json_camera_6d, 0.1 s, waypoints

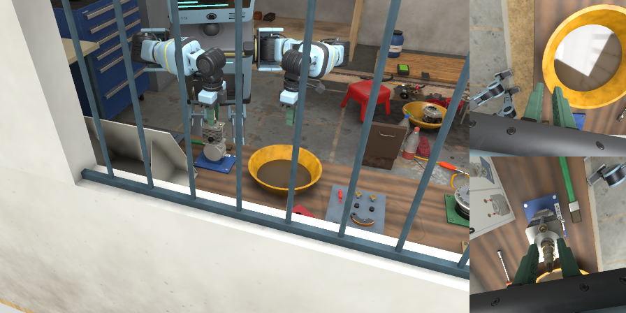R -72 -127 1277, 0 77 64, 39 -59 71, 29. L 192 -123 1293, 1 81 59, -49 52 -70, 16. Base. Camera 846, -1 -80 -60
{"right": {"position": [-0.072, -0.127, 1.277], "rotation": [-0.921, -0.248, 0.299, 0.389, -0.587, 0.710], "gripper": 0.029}, "left": {"position": [0.192, -0.123, 1.293], "rotation": [0.870, 0.288, -0.400, -0.493, 0.518, -0.699], "gripper": 0.016}, "base": [0.000, 0.000, 0.000]}

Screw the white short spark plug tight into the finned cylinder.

{"right": {"position": [-0.072, -0.127, 1.277], "rotation": [-0.945, 0.197, -0.262, -0.328, -0.595, 0.734], "gripper": 0.029}, "left": {"position": [0.191, -0.123, 1.293], "rotation": [0.875, 0.280, -0.394, -0.484, 0.525, -0.700], "gripper": 0.016}, "base": [0.000, 0.000, 0.000]}
